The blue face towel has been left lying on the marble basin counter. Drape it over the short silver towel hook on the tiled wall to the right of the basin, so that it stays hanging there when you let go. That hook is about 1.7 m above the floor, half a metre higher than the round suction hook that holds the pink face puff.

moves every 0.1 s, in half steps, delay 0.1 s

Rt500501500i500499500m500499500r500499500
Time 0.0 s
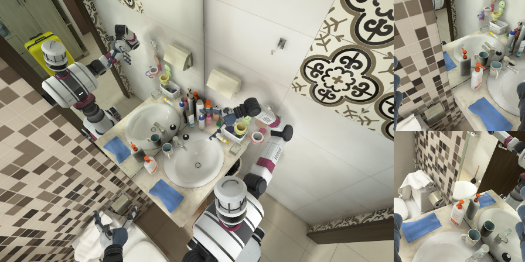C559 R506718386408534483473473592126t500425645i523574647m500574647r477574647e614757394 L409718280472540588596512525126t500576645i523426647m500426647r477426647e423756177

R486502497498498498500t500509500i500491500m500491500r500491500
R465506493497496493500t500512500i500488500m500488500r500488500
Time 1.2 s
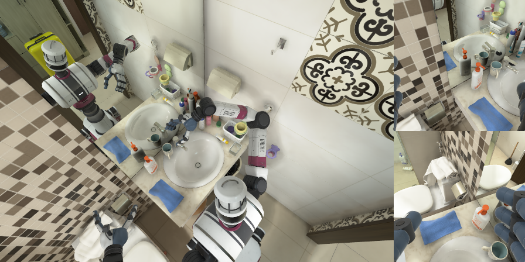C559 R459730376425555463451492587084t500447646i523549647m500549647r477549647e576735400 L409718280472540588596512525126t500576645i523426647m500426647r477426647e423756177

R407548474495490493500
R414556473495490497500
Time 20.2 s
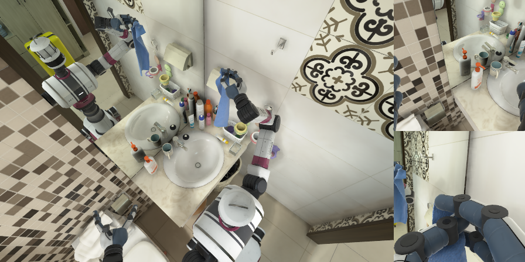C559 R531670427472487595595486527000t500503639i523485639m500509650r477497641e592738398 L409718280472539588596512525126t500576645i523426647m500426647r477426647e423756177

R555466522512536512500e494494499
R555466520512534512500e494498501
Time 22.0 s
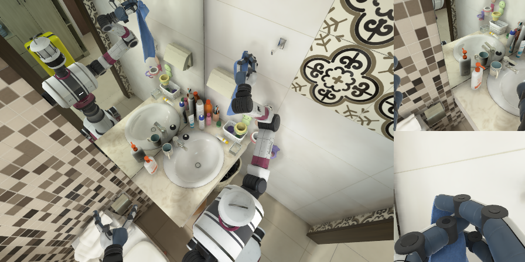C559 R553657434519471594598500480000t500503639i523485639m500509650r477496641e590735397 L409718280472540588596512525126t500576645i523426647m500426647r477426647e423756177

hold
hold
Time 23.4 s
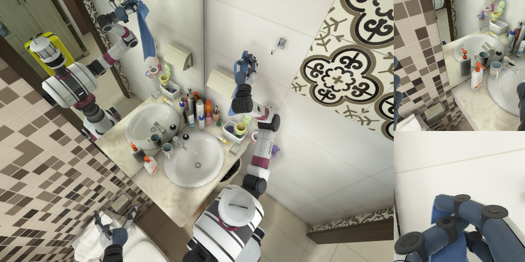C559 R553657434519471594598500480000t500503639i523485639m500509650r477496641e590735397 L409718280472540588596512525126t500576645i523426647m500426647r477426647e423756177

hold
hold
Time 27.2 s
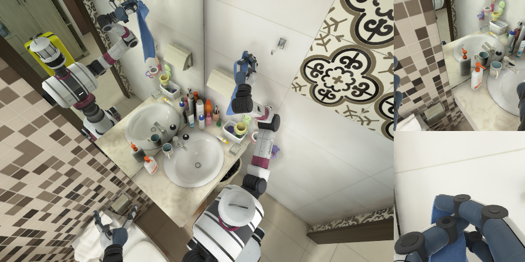C559 R553657434519471594598500480000t500503639i523485639m500509650r477496641e590735397 L409718280472540588596512525126t500576645i523426647m500426647r477426647e423756177

hold
hold
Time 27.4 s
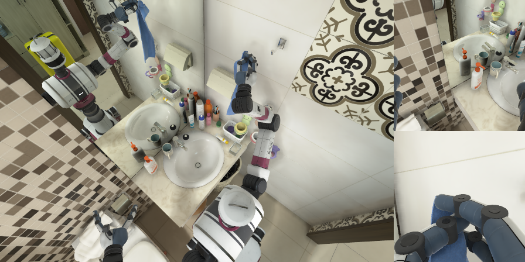C559 R553657434519471594598500480000t500503639i523485639m500509650r477496641e590735397 L409718280472540588596512525126t500576645i523426647m500426647r477426647e423756177

hold
hold
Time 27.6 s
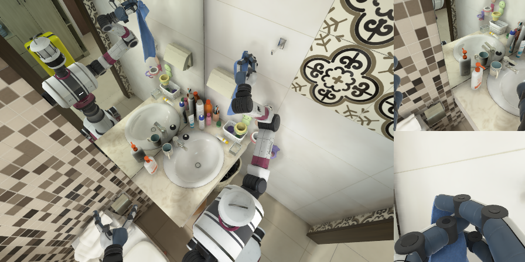C559 R553657434519471594598500480000t500503639i523485639m500509650r477496641e590735397 L409718280472540588596512525126t500576645i523426647m500426647r477426647e423756177

hold
R502488510500502500500
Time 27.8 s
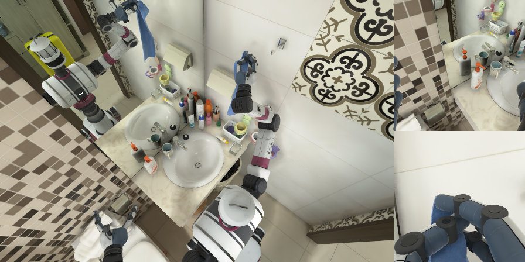C559 R553657434519471594598500480000t500503639i523485639m500509650r477496641e590735397 L409718280472540588596512525126t500576645i523426647m500426647r477426647e423756177

R504476520498504500500
R506464529498504500500
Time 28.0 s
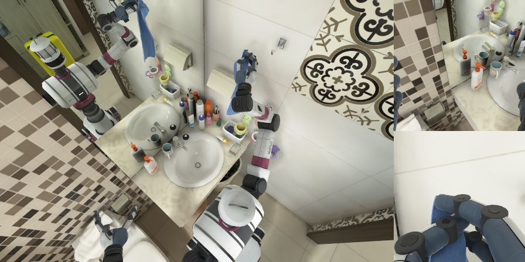C559 R554654437520472594598500479000t500503639i523485639m500509650r477496641e589733397 L409718280472540588596512525126t500576645i523426647m500426647r477426647e423756177

R505454536498506500500
R510448541498508500500
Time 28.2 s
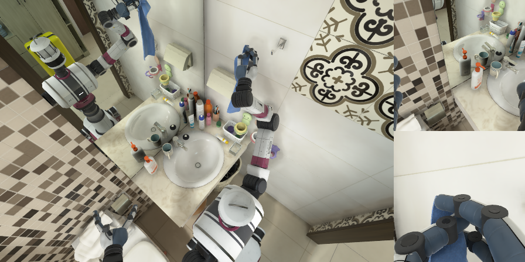C559 R555649440522473594597500477000t500503639i523485639m500509650r477496641e587730396 L409718280472539588596512525126t500576645i523426647m500426647r477426647e423756177

R512446542498508500500
R517448544498508500500
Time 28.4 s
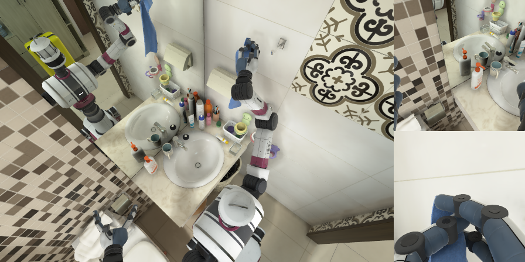C559 R556645444525474593597500474000t500503639i523485639m500509650r477496641e585728395 L409718280472539588596512525126t500576645i523426647m500426647r477426647e423756177

R523448545498510500500
R533452543498512500500
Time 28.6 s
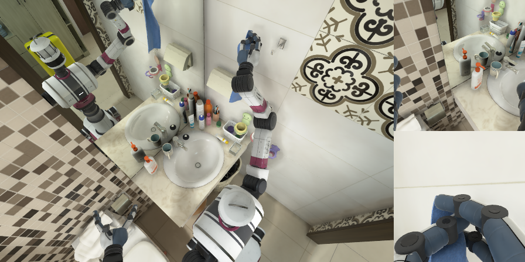C559 R558639449528475593596500471000t500503639i523485639m500510650r477496641e582724393 L409718280472539588596512525126t500576645i523426647m500426647r477426647e423756177

R538458540496512501500t500517488
R547462532496512501500e474468479
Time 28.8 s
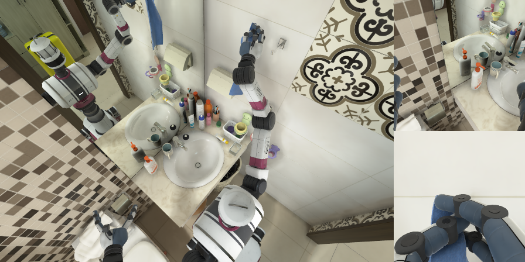C559 R562635453532477592594500467000t500503639i523485639m500510650r477496641e579720391 L409718280472539588596512525126t500576645i523426647m500426647r477426647e423756177

R555464520496512501500
R558472497498512502500t500517488
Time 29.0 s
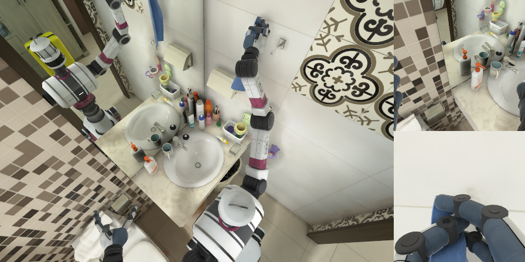C559 R567631456536479591593500463000t500503639i523485639m500510650r477496641e575716388 L409718280472539588596512525126t500576645i523426647m500426647r477426647e423756177

R561478476498510502500
R560486462498508500500
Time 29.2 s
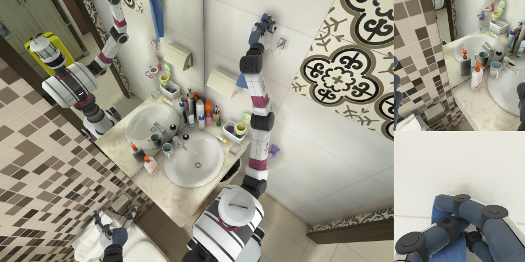C559 R573628455540480589591500459000t500503639i523485639m500510650r477496641e575713386 L409718280472540588596512525126t500576645i523426647m500426647r477426647e423756177

R559492456500506500500
R556496455500504500500t500517487r500496498
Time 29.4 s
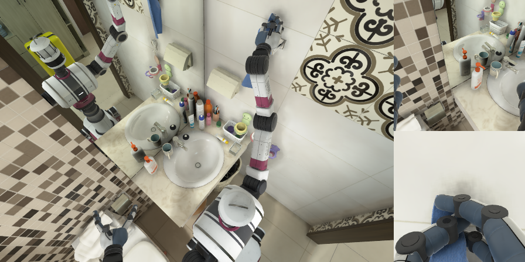C559 R580627451542480588590500457000t500503639i523485639m500510650r477496641e577712384 L409718280472539588596512525126t500576645i523426647m500426647r477426647e423756177

R555500455
R554504453500502500500
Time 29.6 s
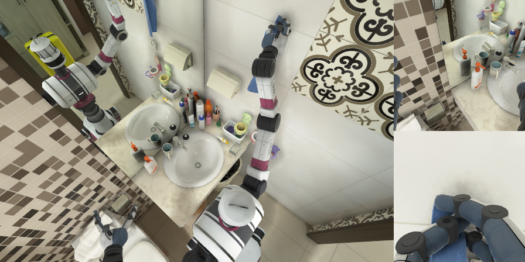C559 R586626446543480588590500456000t500503639i523485639m500510650r477496641e582713384 L409718280473540588596512525126t500576645i523426647m500426647r477426647e423756177

R554510453500504500500e532518506
R553518455e525526514
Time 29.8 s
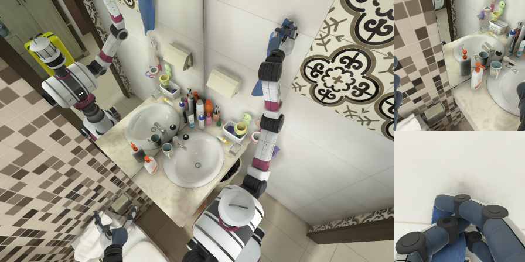C559 R592627441544480588589500455000t500503639i523485639m500510650r477496641e587714384 L409718280473540588596512525126t500576645i523426647m500426647r477426647e423756177

R547528458502502500500e530534519
R543538461504502499500e540542519
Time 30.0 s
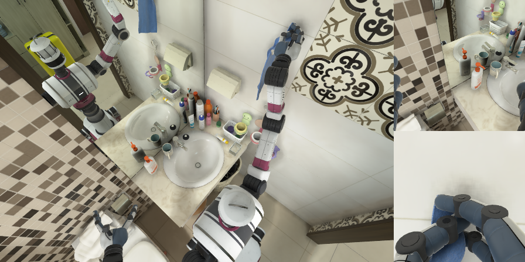C559 R597629436544480587589500455000t500503639i523485639m500510650r477496641e589717386 L409718280473540588596512525126t500576645i523426647m500426647r477426647e423756177

R542546463504504499500e544548518
R535554469504502497500
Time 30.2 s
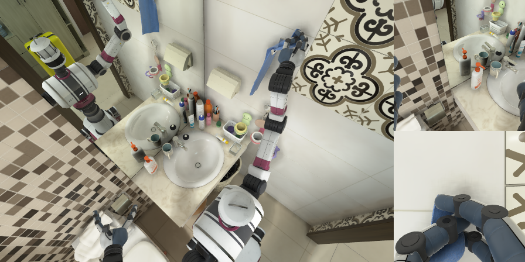C559 R601634431545478587589500454000t500503639i523485639m500510650r477496641e594722388 L409718280473540588596512525126t500576645i523426647m500426647r477426647e423756177

R527558472504502497500
R520564478504502499500
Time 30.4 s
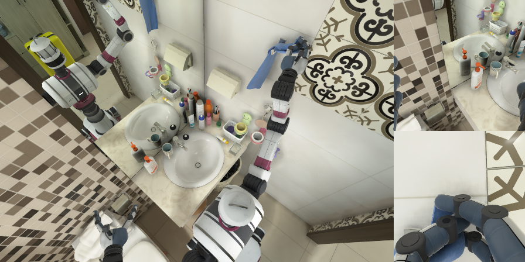C559 R605641427545475586588500453000t500503639i523485639m500510650r477495641e602731390 L409718280473540588596512525126t500576645i523426647m500426647r477426647e423756177

R513568483504500499500
R508570486504500497500t500518487
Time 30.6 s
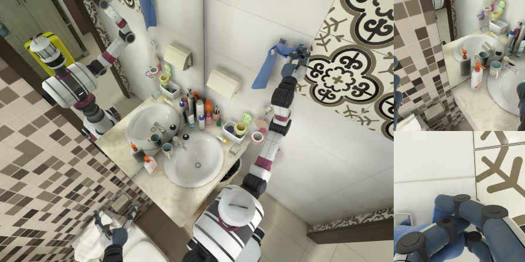C559 R607647426546474585588500453000t500503639i523485639m500510650r477495641e604734391 L409718280473540588596512525126t500576645i523426647m500426647r477426647e423756177

R504570489504500497500
R501564494504500497500
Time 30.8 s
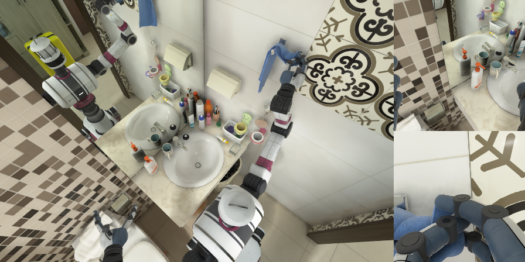C559 R607654424545471584588500453000t500503640i523485639m500510650r477495641e608741392 L409718280473540588596512525126t500576645i523426647m500426647r477426647e423756177

R501552496
R501538496502500500500
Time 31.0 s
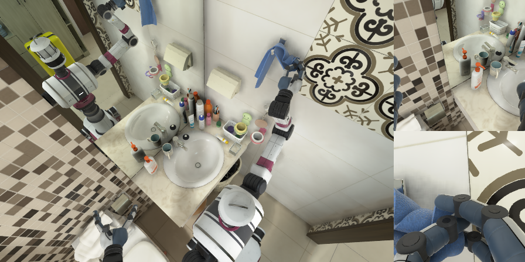C559 R607661423545470584588500453000t500503640i523485639m500511650r477495641e613748392 L409718280473540588596512525126t500576645i523426647m500426647r477426647e423756177

R499528496
R500516498
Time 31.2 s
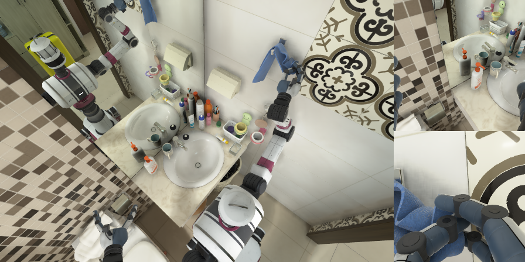C559 R607664423545469584588500453000t500503640i523485639m500511650r477495641e615752392 L409718280472540588596512525126t500576645i523426647m500426647r477426647e423756177

R500504500
hold
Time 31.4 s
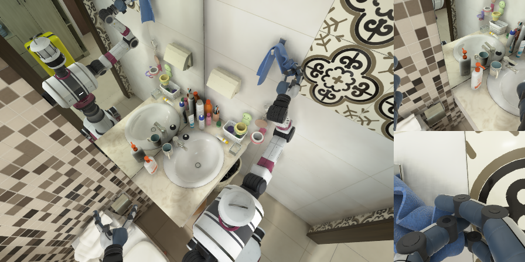C559 R607666423545469584588500453000t500503640i523485639m500511650r477495641e616753391 L409718280472540588596512525126t500576645i523426647m500426647r477426647e423756177

hold
hold
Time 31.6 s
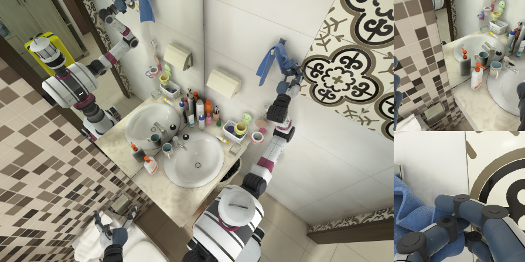C559 R607666423545469584588500453000t500503640i523485639m500511650r477495641e616753391 L409718280472540588596512525126t500576645i523426647m500426647r477426647e423756177

hold
hold
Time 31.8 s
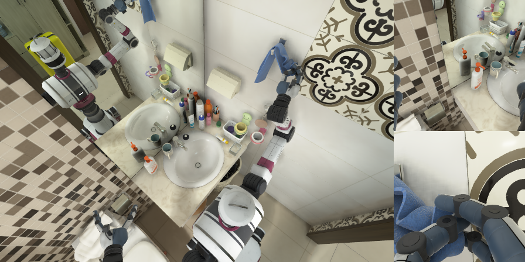C559 R607666423545469584588500453000t500503640i523485639m500511650r477495641e616753391 L409718280472540588596512525126t500576645i523426647m500426647r477426647e423756177

hold
hold
